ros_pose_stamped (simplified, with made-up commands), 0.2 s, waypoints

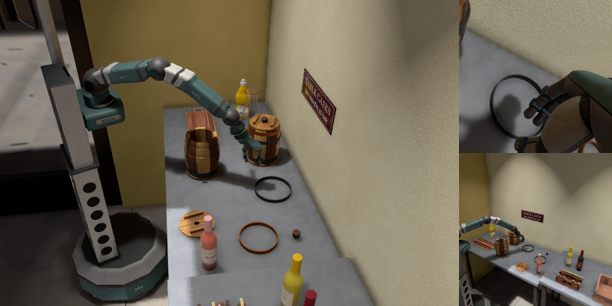R 550 -546 138, -7 5 -100, 68 -73 -8, 25, tips 15 24 124, 24 64 125, 6 65 125. Base. Camera -247 -1673 1169, 42 70 -58, 86 -51 1
pose: {position: {x: 0.5503, y: -0.5463, z: 0.1378}, orientation: {x: -0.930, y: -0.364, z: 0.025, w: 0.036}}
gripper: {position: 0.0254}
thumb: {thumb_x: 0.0154, thumb_y: 0.0241, thumb_z: 0.1240}
index: {index_x: 0.0239, index_y: 0.0641, index_z: 0.1251}
middle: {middle_x: 0.0061, middle_y: 0.0650, middle_z: 0.1249}
base: {forward: 0.0000, left: 0.0000, turn_left: 0.000}

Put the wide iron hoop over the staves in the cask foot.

pose: {position: {x: 0.5601, y: -0.5673, z: 0.1209}, orientation: {x: -0.937, y: -0.348, z: 0.006, w: 0.013}}
gripper: {position: 0.0212}
thumb: {thumb_x: 0.0154, thumb_y: 0.0291, thumb_z: 0.1237}
index: {index_x: 0.0234, index_y: 0.0629, index_z: 0.1247}
middle: {middle_x: 0.0061, middle_y: 0.0637, middle_z: 0.1245}
